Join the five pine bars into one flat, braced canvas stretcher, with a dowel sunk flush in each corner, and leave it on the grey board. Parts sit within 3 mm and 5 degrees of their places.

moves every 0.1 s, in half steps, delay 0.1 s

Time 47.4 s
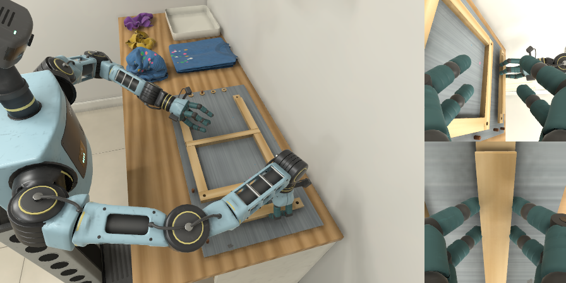C548 R548688351500600501526501403025t519480630i519521630m481521630r481480630e483633308 L494663418590525463511407465049t519533631i519467631m481467631r481533631e380654480

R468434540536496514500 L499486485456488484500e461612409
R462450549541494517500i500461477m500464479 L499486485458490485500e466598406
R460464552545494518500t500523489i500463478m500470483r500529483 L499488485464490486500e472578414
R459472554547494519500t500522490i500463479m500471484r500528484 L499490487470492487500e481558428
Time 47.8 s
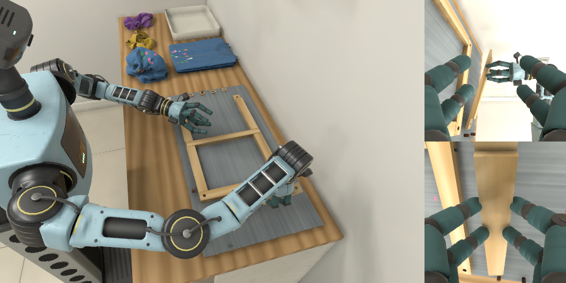C548 R544679356494599516527517405025t519480630i519521631m481516629r481485629e483632305 L494660416593510464505401486049t519533631i519467631m481467631r481533631e375667469

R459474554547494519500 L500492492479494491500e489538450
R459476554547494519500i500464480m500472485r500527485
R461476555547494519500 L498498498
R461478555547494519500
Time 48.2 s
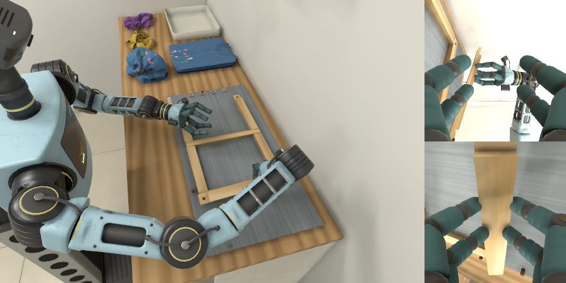C548 R536674367482589543527546415025t519480630i519521630m481516629r481485629e482637303 L494659415594500467500400500049t519533631i519467631m481467631r481533631e372675460

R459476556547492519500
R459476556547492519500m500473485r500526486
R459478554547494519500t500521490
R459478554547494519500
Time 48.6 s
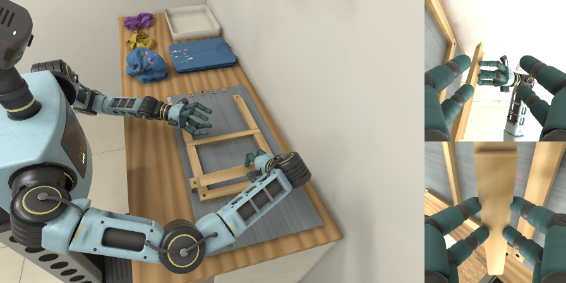C548 R530670377471572563524569431025t519480630i519521630m481516629r481485629e480642303 L494659415595500467500400500049t519533631i519467631m481467631r481533631e372675459

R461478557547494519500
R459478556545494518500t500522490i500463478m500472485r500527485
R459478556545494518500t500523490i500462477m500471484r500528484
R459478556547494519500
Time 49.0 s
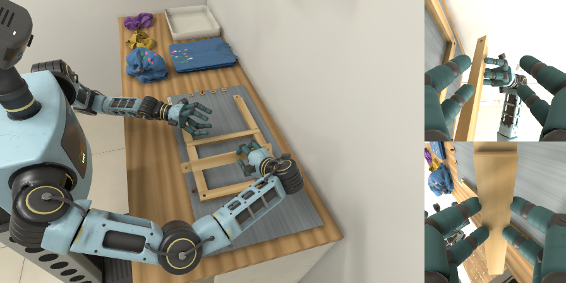C548 R525667385464554576519584449025t519480629i519521630m481516629r481485629e479646305 L494659414595500467500400500049t519533631i519467631m481467631r481533631e372675459

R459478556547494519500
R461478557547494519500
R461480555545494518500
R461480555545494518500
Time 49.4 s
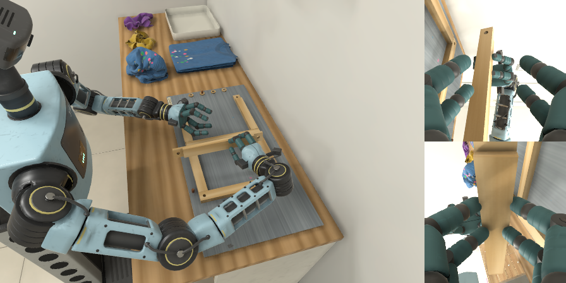C548 R518663395456529585511596473025t519480629i519521630m481516629r481485629e476652309 L494659414595500467500400500049t519533631i519467631m481467631r481533631e372675459

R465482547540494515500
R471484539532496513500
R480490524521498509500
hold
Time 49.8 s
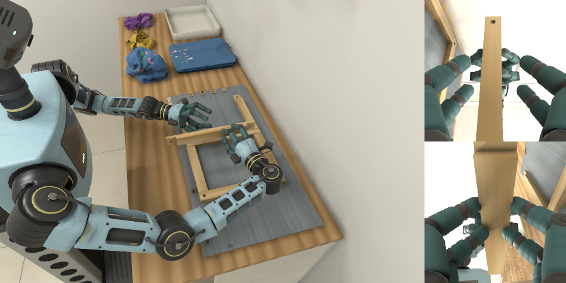C548 R512659404452503588501600497025t519480629i519521630m481516629r481485629e472657316 L494659415595500467500400500049t519533631i519467631m481467631r481533631e372675459

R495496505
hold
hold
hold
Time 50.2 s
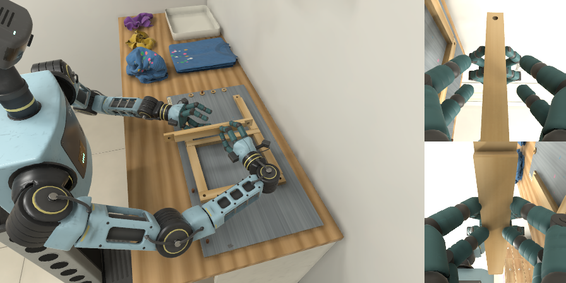C548 R511659405452500588500600500025t519480629i519521630m481516629r481485629e472658317 L494659415595500467500400500049t519533631i519467631m481467631r481533631e372675459

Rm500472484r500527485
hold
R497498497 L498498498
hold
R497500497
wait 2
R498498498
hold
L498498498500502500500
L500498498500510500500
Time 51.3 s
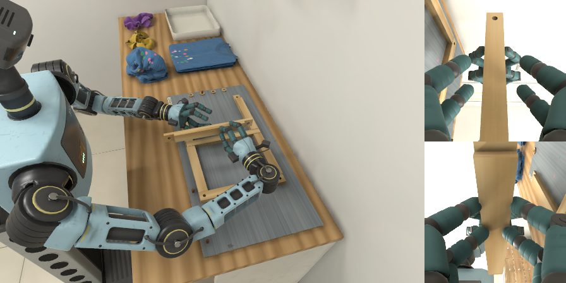C548 R511659405452500588500600500025t519480629i519521630m481516629r481485629e472658317 L494659414594500467500400500049t519533631i519467631m481467631r481533631e372675459

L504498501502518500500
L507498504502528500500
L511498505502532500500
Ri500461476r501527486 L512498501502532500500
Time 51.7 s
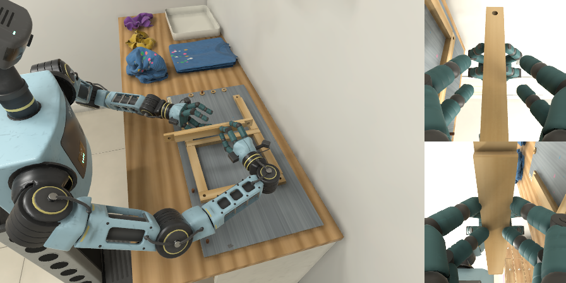C548 R511659404452500588500600500025t519480629i519521630m481516629r481485629e472658317 L495659414591500460500400500049t519533631i519467631m481467631r481533631e375669467

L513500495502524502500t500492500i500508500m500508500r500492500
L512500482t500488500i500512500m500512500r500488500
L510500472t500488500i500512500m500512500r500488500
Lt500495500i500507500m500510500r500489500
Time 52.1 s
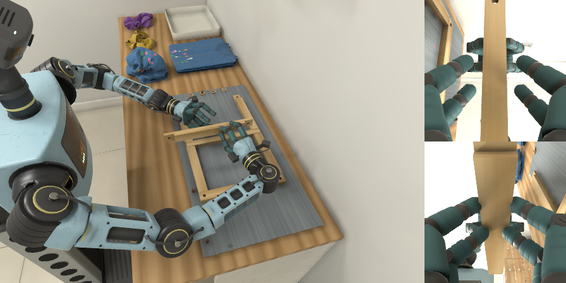C548 R511659405452500588500600500025t519480630i519521630m481516629r481485629e472658317 L497659413585501447501400499038t519527631i519472631m481472631r481528631e383656478

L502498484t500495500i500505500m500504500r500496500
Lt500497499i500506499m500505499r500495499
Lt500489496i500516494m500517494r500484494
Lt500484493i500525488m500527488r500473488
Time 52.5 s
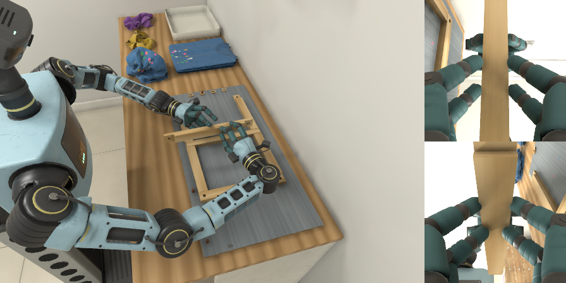C548 R511659404452500587500600500025t519480630i519521630m481516629r481485629e472658317 L498659410584501446501400499022t519519631i519481631m481477631r481522631e385657477

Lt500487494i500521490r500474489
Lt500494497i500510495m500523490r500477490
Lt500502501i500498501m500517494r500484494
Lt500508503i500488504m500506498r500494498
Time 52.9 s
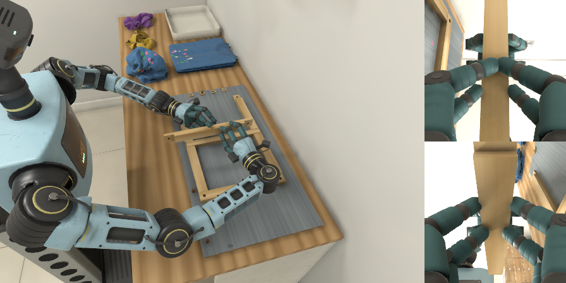C548 R511659404451500587500600500025t519480630i519521630m481516629r481485629e472658317 L498659410584501446501400499000t519509626i519496625m481479631r481521631e385657477

Rt500515494i501473487m501481491r501518492 Lt500510504i500486505m500503499r500497499
Rt500504499i500493498m500495499r500504499 Lt500505502i500492503m500507498r500493498
Rt500498500i500502500m500502500r500498500 Lt500497499i500504499m500514496r500486496
Rt500497500i500503500m500504500r500496500 Lt500489495i500515493m500523491r500477491
